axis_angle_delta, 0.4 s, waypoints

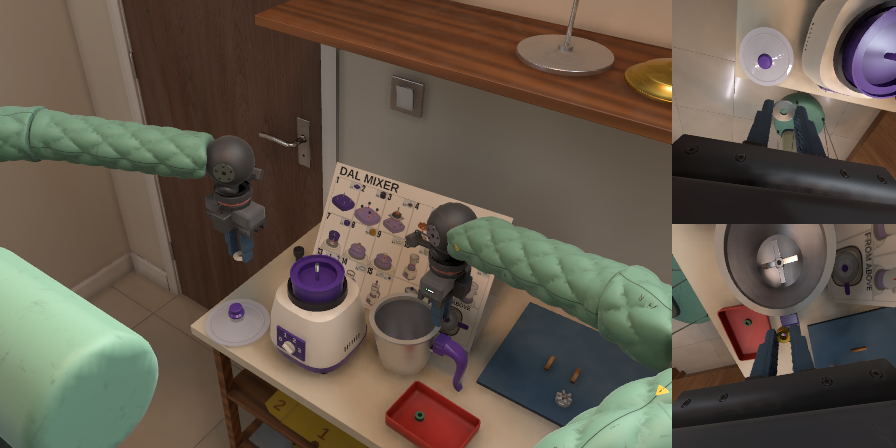R 762 -44 181, 0 0 -100, 100 1 0, 16. L 606 323 246, 0 0 -100, 4 -100 0, 26. Base. Camera -12 -413 1039, 62 50 -61, 63 -78 0

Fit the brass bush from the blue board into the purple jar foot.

right position: -3.7 13.7 5.0; rotation: 0.88 0.46 0.12 0.2; gripper: 0.0
left position: 0.0 0.0 0.0; rotation: -0.71 -0.68 -0.15 0.1; gripper: 0.0
base: 0.0 0.0 0.0
